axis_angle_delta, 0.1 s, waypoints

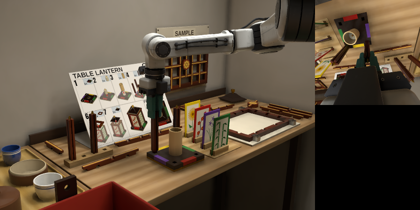R 689 -336 164, 1 0 -100, 67 75 0, 17. Base. Camera 529 757 511, 13 -95 -28, -99 -14 0

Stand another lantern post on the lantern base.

position: 0.0 0.0 -0.9; rotation: -0.74 -0.50 0.45 0.1; gripper: 0.0
base: 0.0 0.0 0.0
